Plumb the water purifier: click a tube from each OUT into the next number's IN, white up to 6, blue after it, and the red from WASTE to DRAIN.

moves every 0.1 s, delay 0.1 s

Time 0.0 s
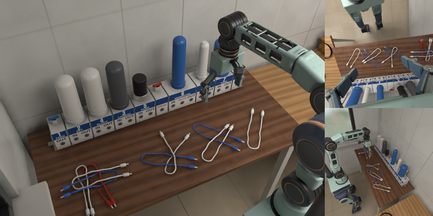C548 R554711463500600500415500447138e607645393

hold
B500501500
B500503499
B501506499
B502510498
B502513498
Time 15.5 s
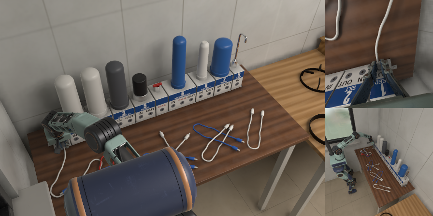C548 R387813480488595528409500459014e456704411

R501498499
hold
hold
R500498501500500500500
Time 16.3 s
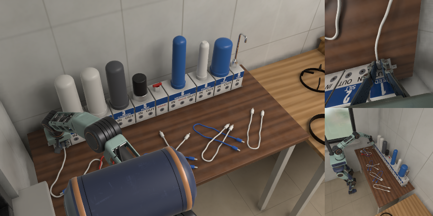C548 R386813480487595528409500459027e456705411

hold
hold
R501498499
R503490495
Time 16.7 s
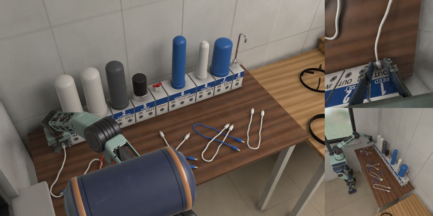C548 R387813480487595528409500459036e456704411

R507479490
R516467484499500499500e516464493
R524461479497500498500
R530459477494500498500
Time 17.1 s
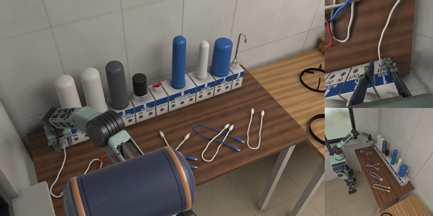C548 R393800473488596527409500459036e462689408

R533460476492500497500
R532462478492500496500
R528468481492500496500
R523474484494500497500
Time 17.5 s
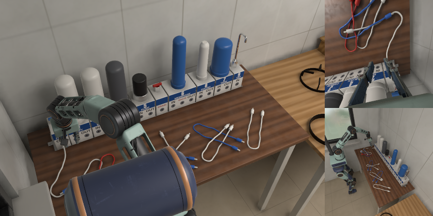C548 R406783464492598517409500459036e474675403

R518479487496500497500
R512485491497500498500
R508492494
R505497498
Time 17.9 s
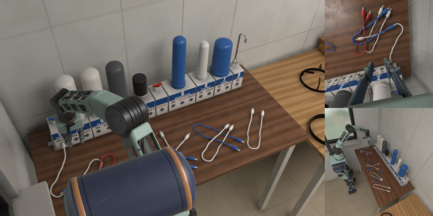C548 R412776459494599513409500459036e478669400

hold
hold
R499500500
R501501499500501500500
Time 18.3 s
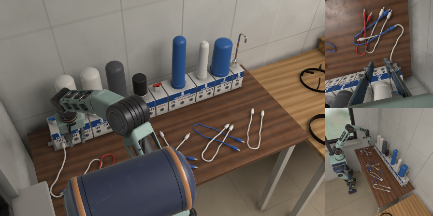C548 R412776459494599513409500459036e479669400

R506506497500505500500
R511512495501511500500
R514515494502519501500
R514516493503526501500
